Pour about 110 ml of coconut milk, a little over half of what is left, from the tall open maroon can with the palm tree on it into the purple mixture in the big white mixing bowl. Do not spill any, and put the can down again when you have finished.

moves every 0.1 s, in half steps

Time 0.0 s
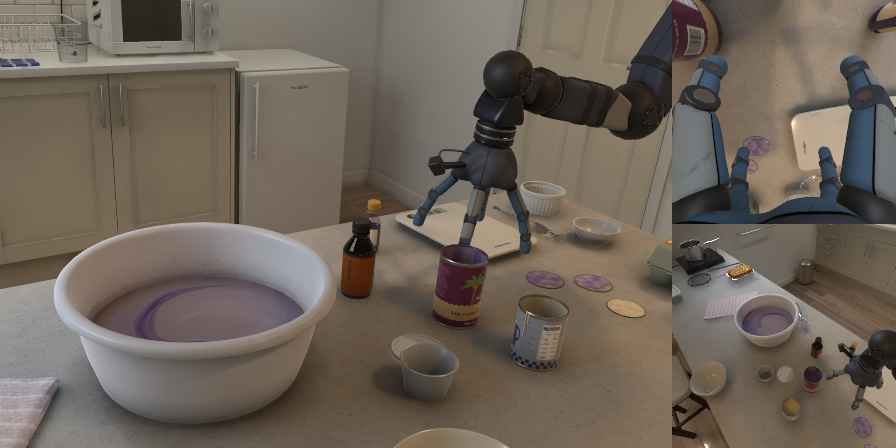C522 R560605502493600503533500594150t500414647i586500647m500586647r414500647e624558527

hold
R498492498499500504500t500502501i497500501m500497501r503500501
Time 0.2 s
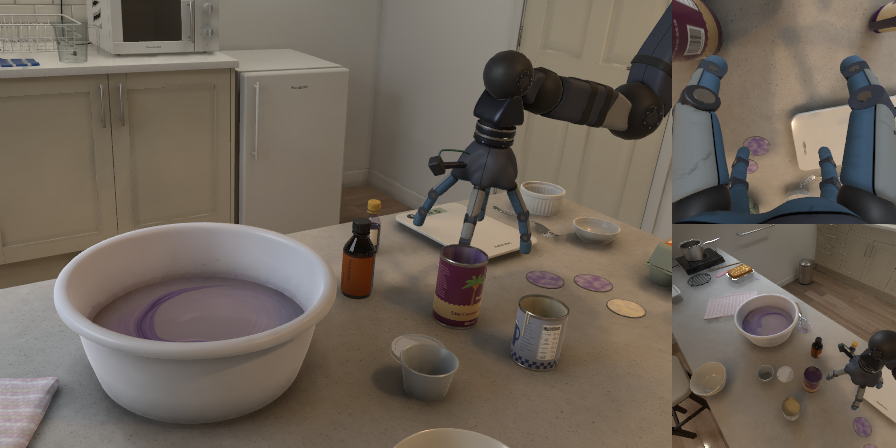C522 R560605502493600503533500594150t500414647i586500647m500586647r414500647e624558527

R495480495497500508500t500508503i487500504m500487504r513500504
R492462488493498515500t500503500i497500500m500497500r503500500
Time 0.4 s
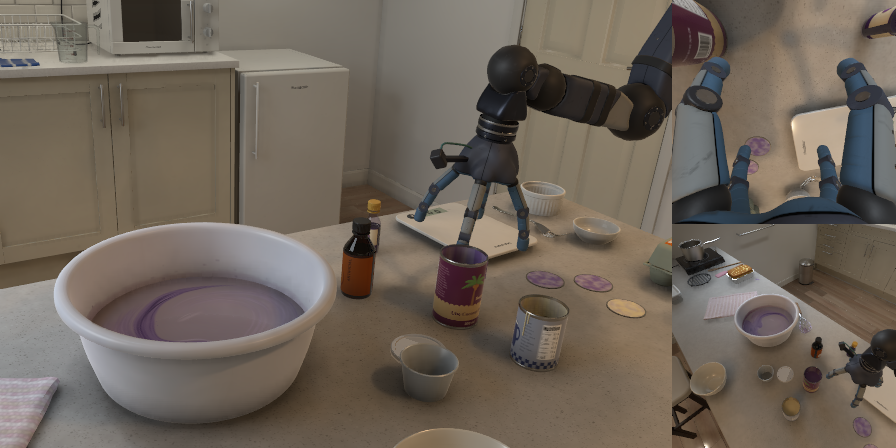C522 R559602502489599501533503594145t500418648i580500649m500580649r420500649e625559527

R489446484490498523500t500503499i498500499m500498499r502500499
R491440480487498526500t500503498i502500498m500501498r498500498
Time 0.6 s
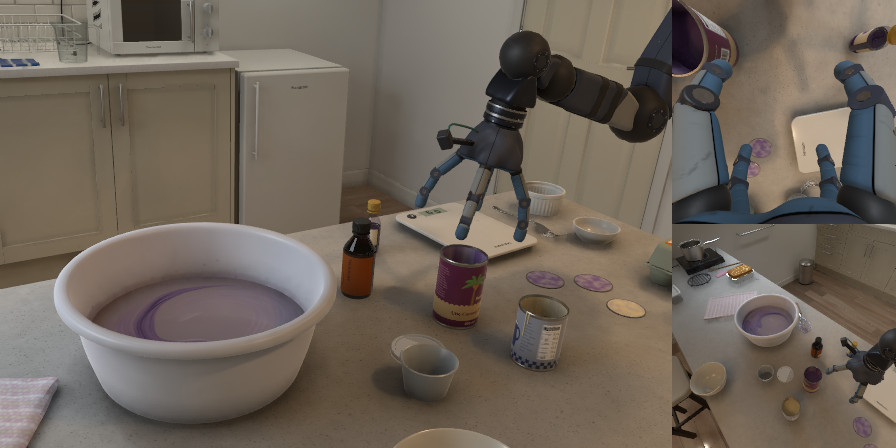C522 R558596499479598497532510594144t500419647i580500648m500580648r420500648e627559527

R496444479485496530500t500502499i499500499m500499499r501500499
R500454476485496530500t500505499i495500499m500495499r505500499
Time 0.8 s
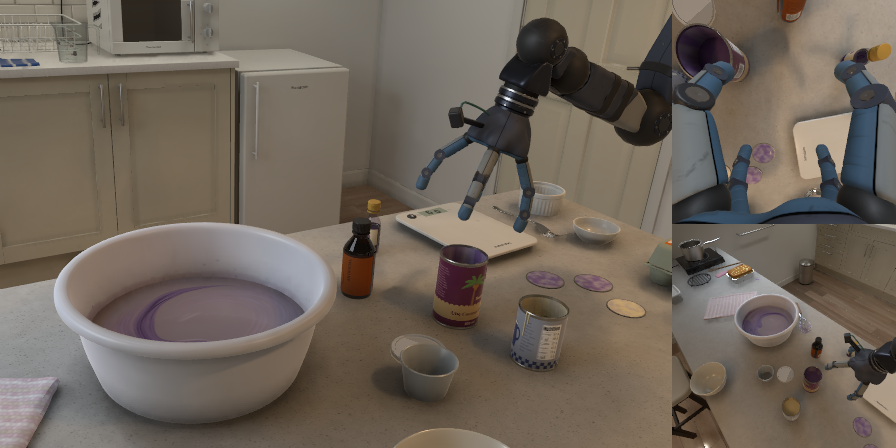C522 R558590497469594491528519594141t500422647i579500647m500579647r421500647e630561528

R504464476483496528500t500507499i491500499m500492499r509500499
R504472476483496528500t500510500i490500499m500490499r510500499
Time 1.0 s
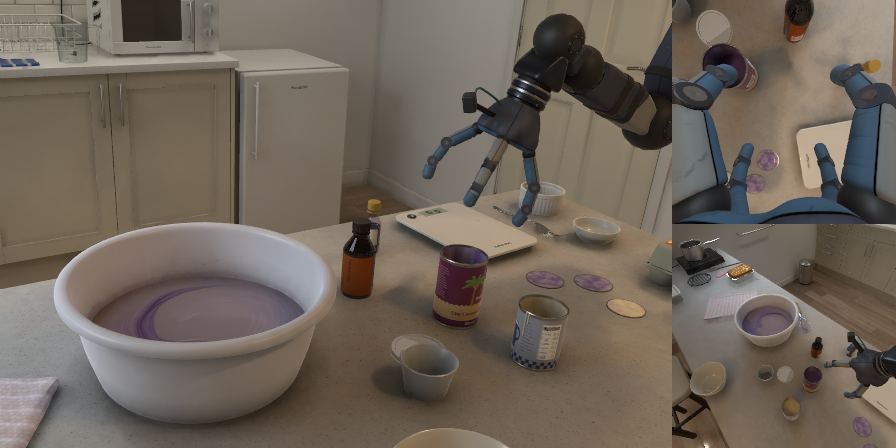C522 R558586494459590484525527593130t500426646i573500647m500573647r427500647e634563529

R508480477481496529500t500509501i490500500m500490500r510500500
R510486475481496529500t500507500i495500500m500495500r505500500
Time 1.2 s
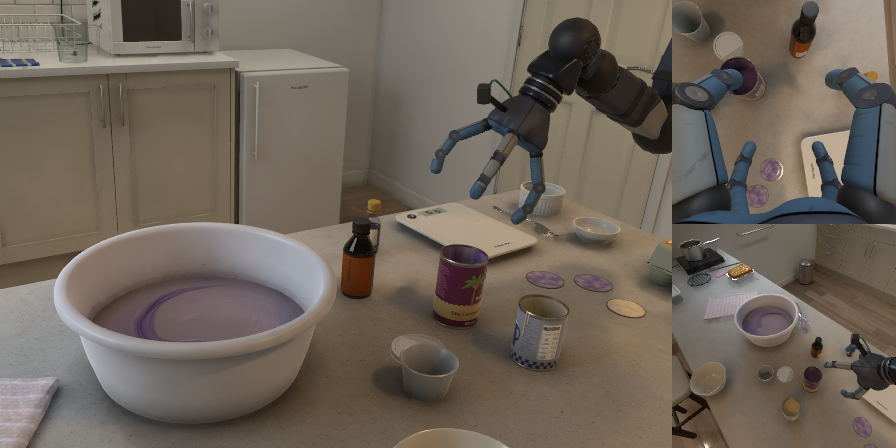C522 R558584491450584478520536591119t500432647i567500646m500567646r433500646e639565531

R514492478481496527500t500503501i497500501m500497501r503500501
R516494480481494527500t500505501i482500500m500482500r518500500
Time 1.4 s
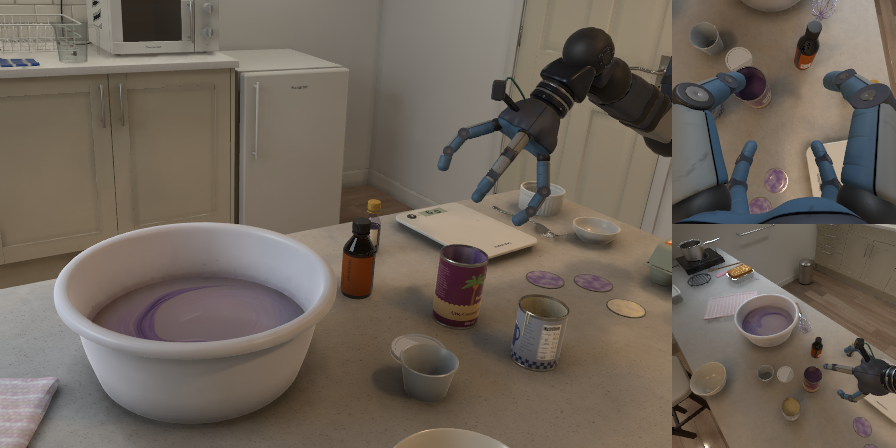C522 R559583489442577471514544589116t500434647i566500647m500566647r434500647e646566533

R519498485481494527500t500495500i498500500m500498500r502500500
R518496489483498526500t500499499
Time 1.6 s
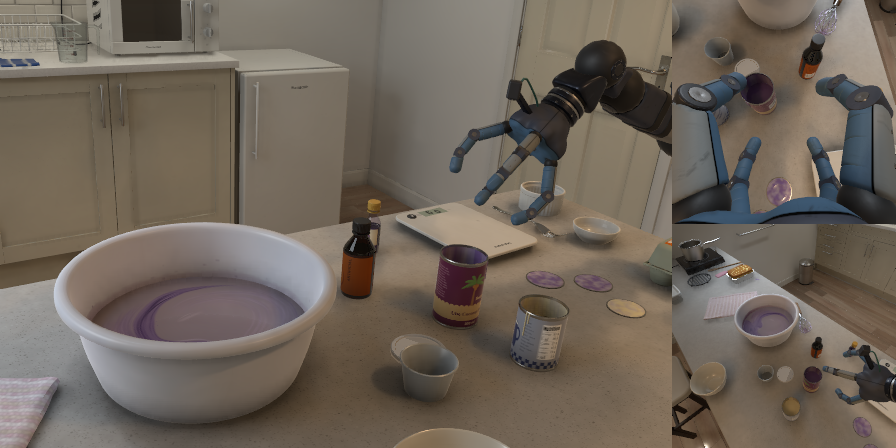C522 R561582487436568465508551586109t500434647i558500647m500558647r442500647e653568536

R517492493486498522500t500500499i503500500m500503500r497500500
R513492496491498517500i504500500m500504500r496500500
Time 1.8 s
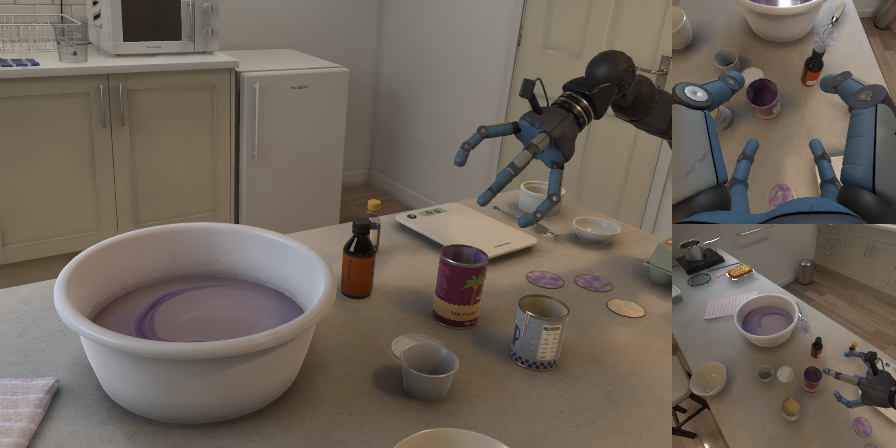C522 R563581486431562462504555583112t500434647i562500647m500562647r438500647e659568539

R508496499494500509500
R502498498497500506500t500501500
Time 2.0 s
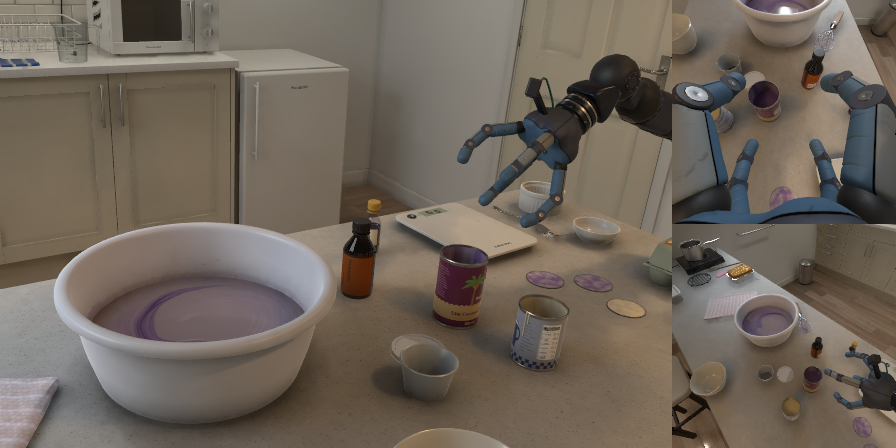C522 R564580486429559461502557582112t500435647i564500647m500564647r436500647e662568541

hold
hold
hold
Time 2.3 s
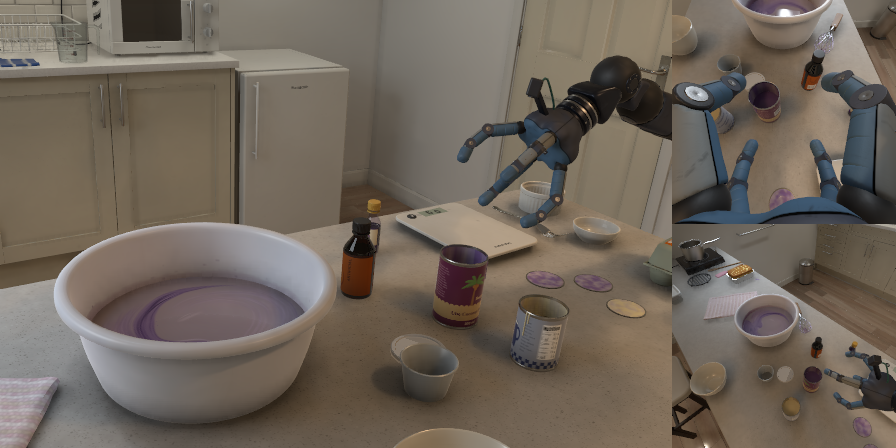C522 R563580486429559461502557582113t500435647i564500647m500564647r436500647e662568541

B500498502
B500494507
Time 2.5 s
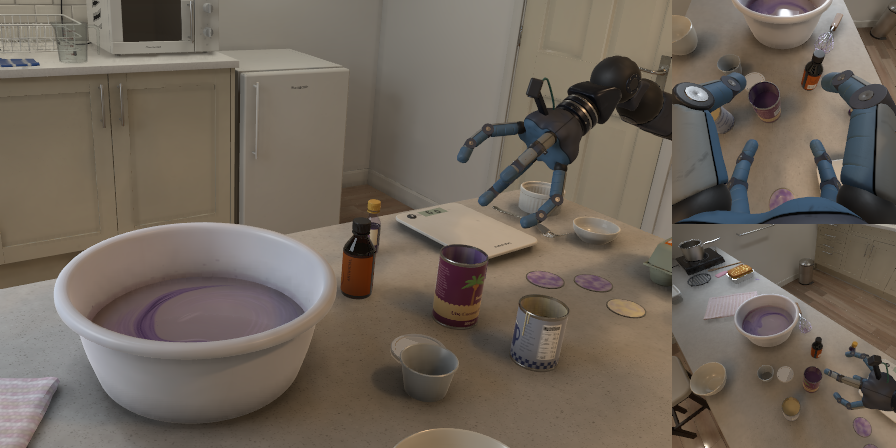C522 R563580486429559461502557582113t500435647i564500647m500564647r436500647e662568541

B501488515
B501481523
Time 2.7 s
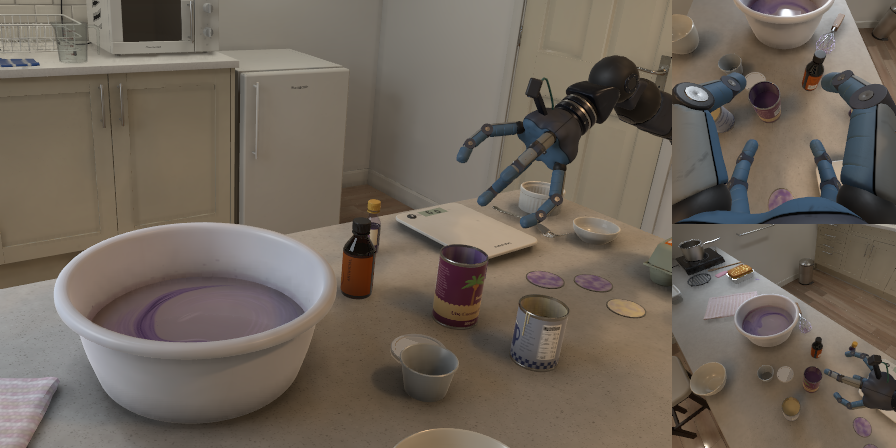C522 R563580486430559459500557582113t500435647i564500647m500564647r436500647e661568543

B501475530
B502469536
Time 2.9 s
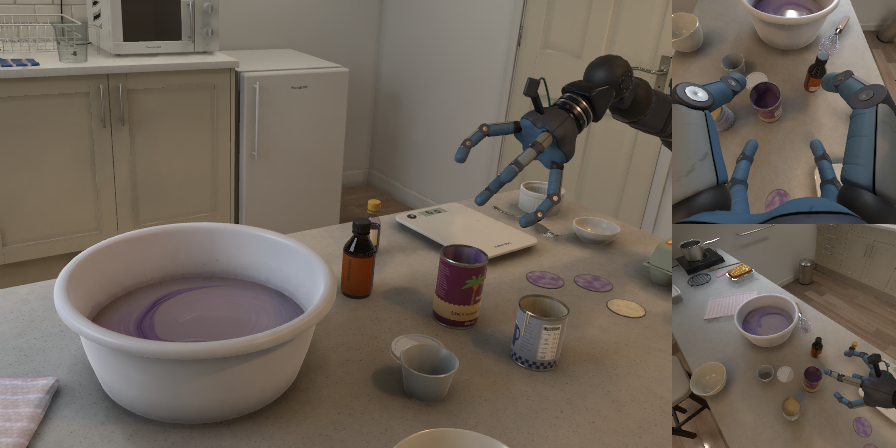C522 R563580486432559456496557582113t500435647i564500647m500564647r436500647e658568547

B503463543
B503458550
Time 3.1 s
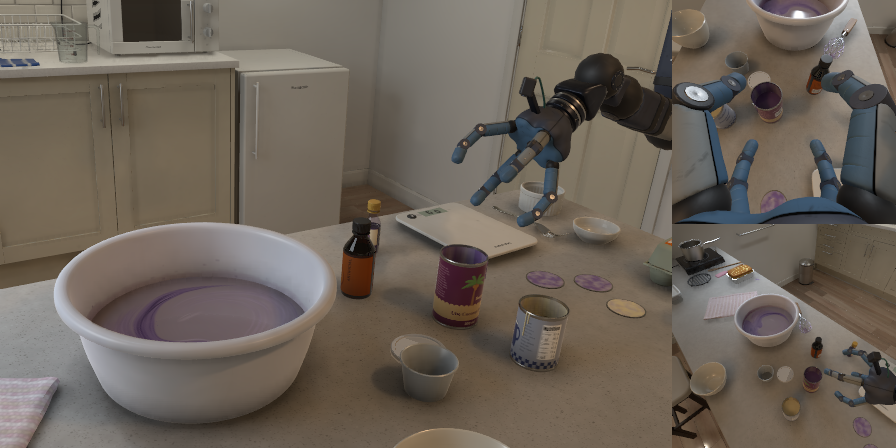C522 R561580486435559452491557582113t500435647i564500647m500564647r436500647e652568553

B504454556
B505449561
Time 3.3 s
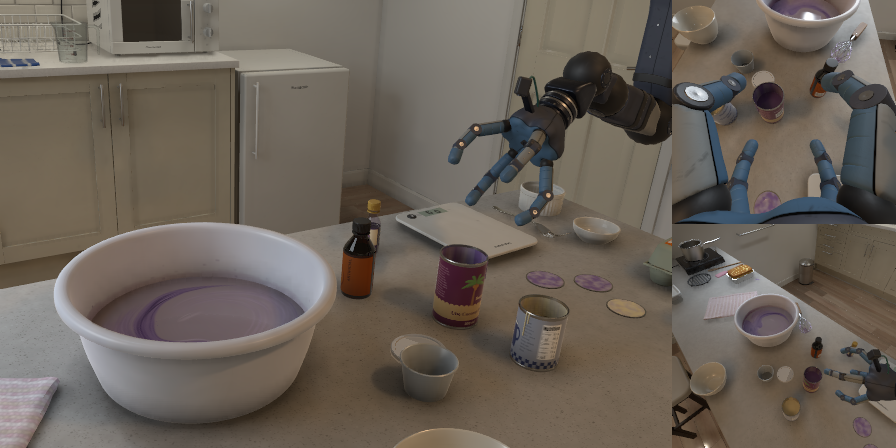C522 R561580486439559447484557581113t500435647i564500647m500564647r436500647e645568561

B505445566
B505441570
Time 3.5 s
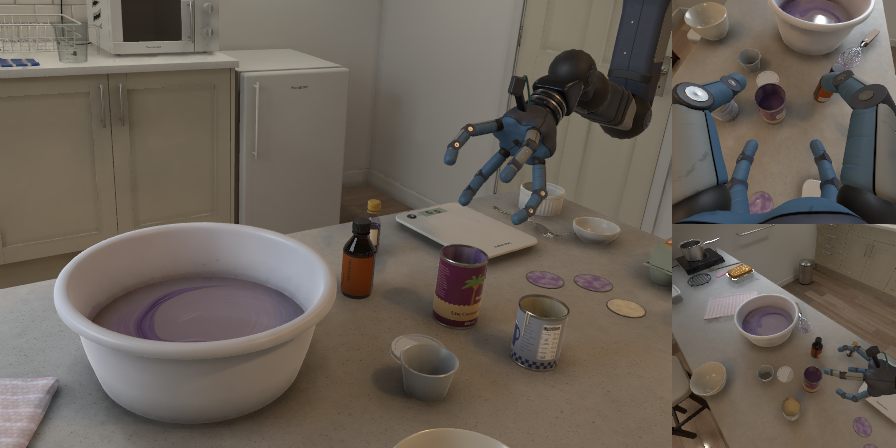C522 R559580486444559441476557579113t500435647i564500647m500564647r436500647e636568568

B506438574
B507436577
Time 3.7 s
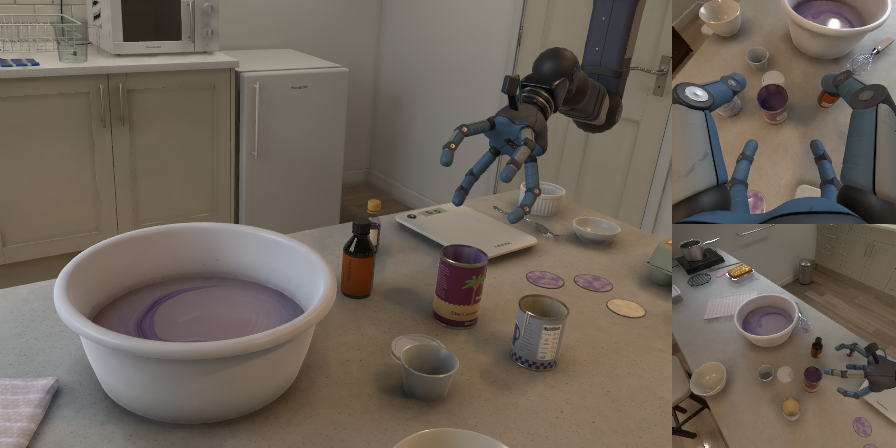C522 R557580485451559435468557576113t500435647i564500647m500564647r436500647e625568576

B508434580
B508432582
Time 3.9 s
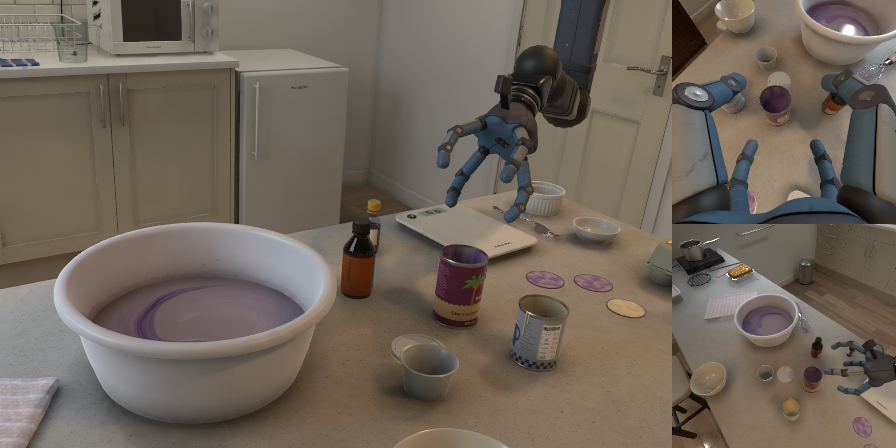C522 R556580484459559430459557571113t500435647i564500647m500564647r436500647e612568583

B508430583
B507430583
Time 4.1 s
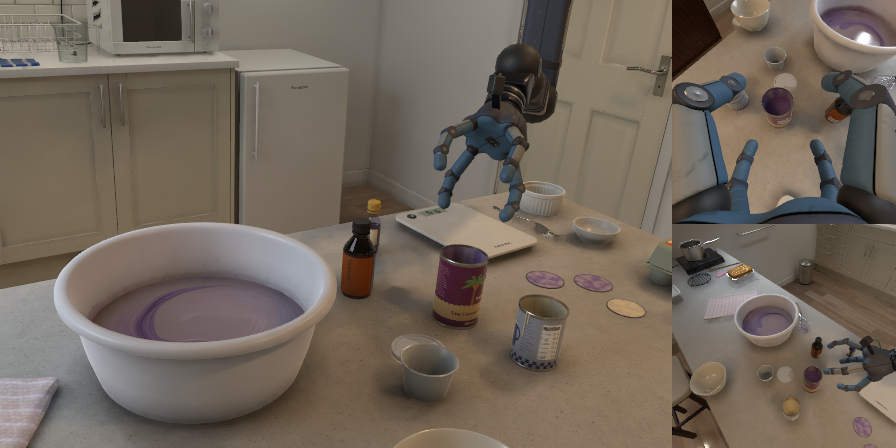C522 R554580483469559425450557566113t500435647i564500647m500564647r436500647e597568588

B507430583
B508431583
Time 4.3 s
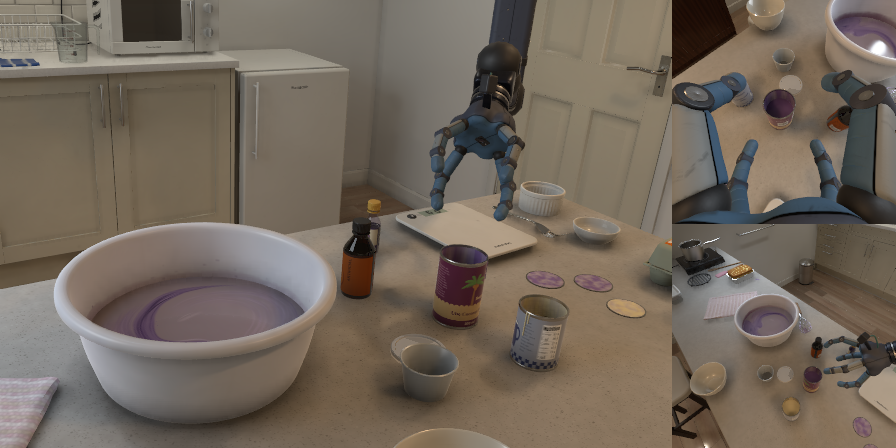C522 R553580483478559422442557559113t500435647i564500647m500564647r436500647e582568592

B508433582
B507434579
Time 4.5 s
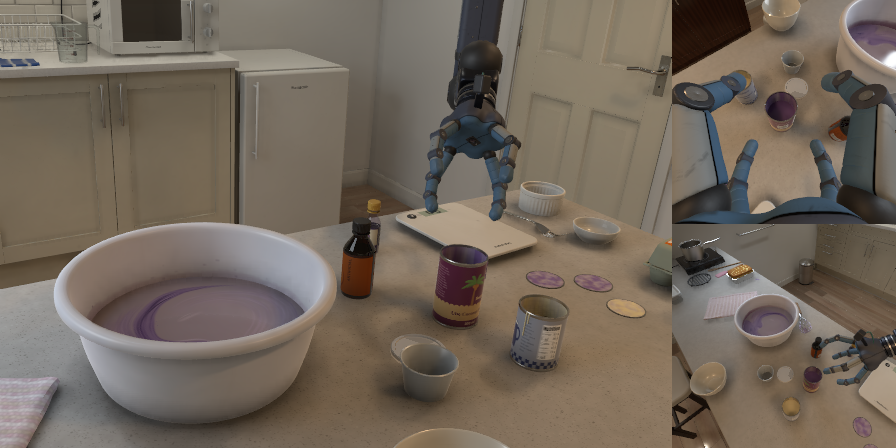C522 R552580481486559420437557553113t500435647i564500647m500564647r436500647e567568593

B507436576
B506439573
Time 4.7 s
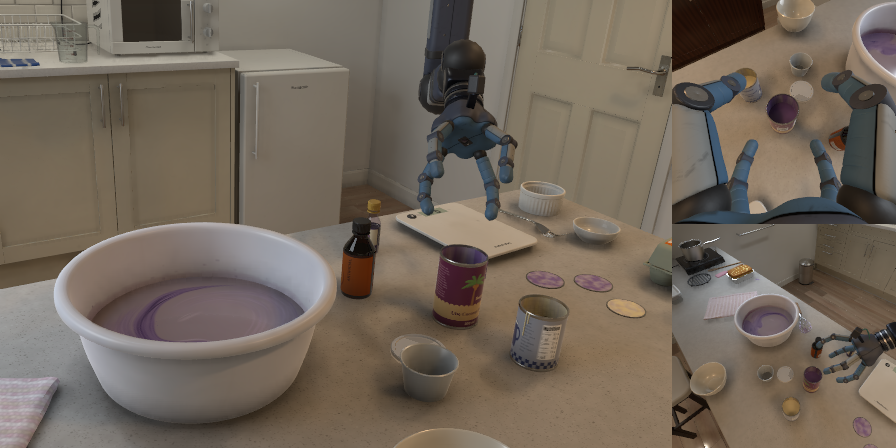C522 R550580480498559419430557543113t500435647i564500647m500564647r436500647e553568593

B506443569
B505447565
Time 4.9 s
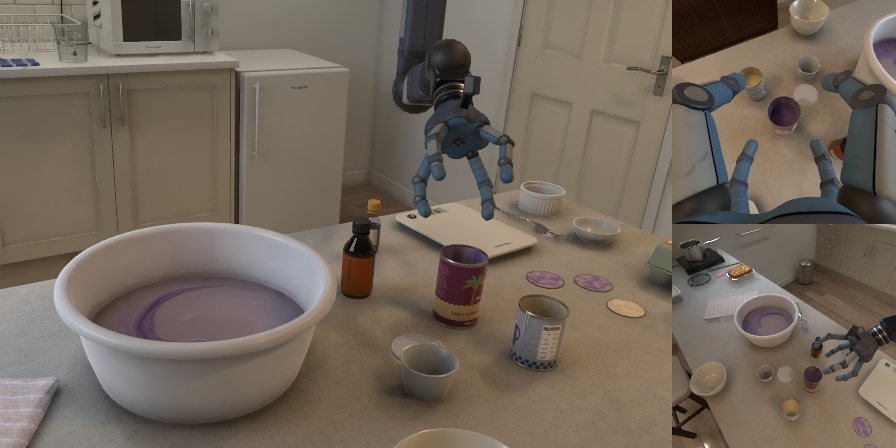C522 R550580478506559419426557535113t500435647i564500647m500564647r436500647e540568591

B504451559
B503455554
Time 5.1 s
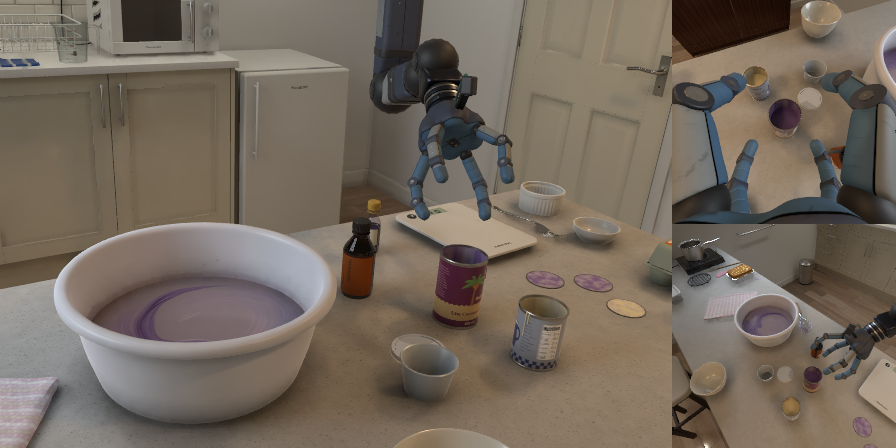C522 R549580477514559420423557528113t500435647i564500647m500564647r436500647e530568588

B503460548
B503465541
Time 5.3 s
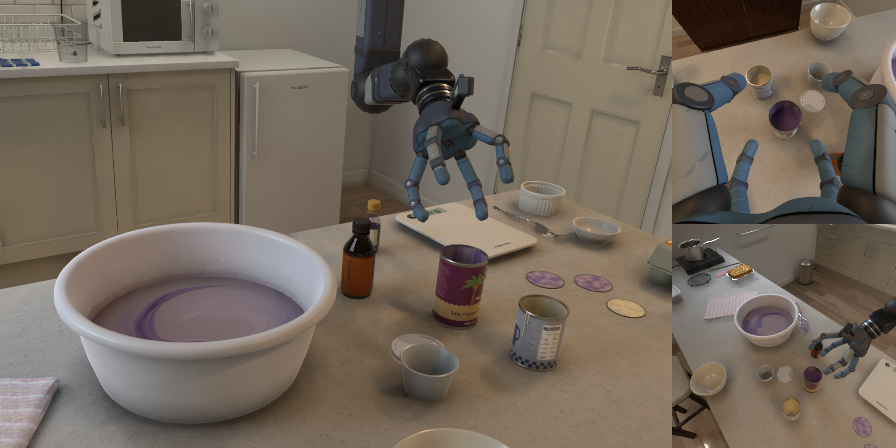C522 R549580476520559421421557522113t500435647i564500647m500564647r436500647e521568585

B502471534
B501477527
